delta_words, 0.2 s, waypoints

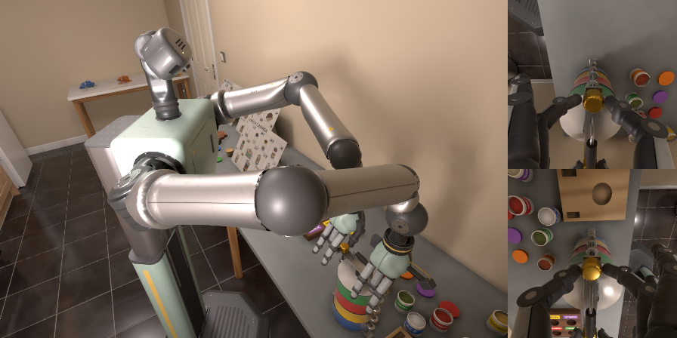R 280 641 413, -1 100 0, -86 -1 -51, 25, tips 0 -23 145, 23 78 145, 0 20 145, -23 78 145. L 219 642 545, 0 100 -1, 92 0 38, 28, tips 0 25 145, 23 -83 144, 0 -21 146, -23 -83 143. Base. Camera 1665, -4 55 84, 100 7 0

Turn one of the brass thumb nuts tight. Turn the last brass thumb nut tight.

R down 1 near 1 tipaway 1 ccw 27 close 1t500500500i500500500m500499500r500500500 L near 1 tipaway 1 ccw 26 tipleft 1 open 1t500499499i500489493m500499500r500488492 B501500499
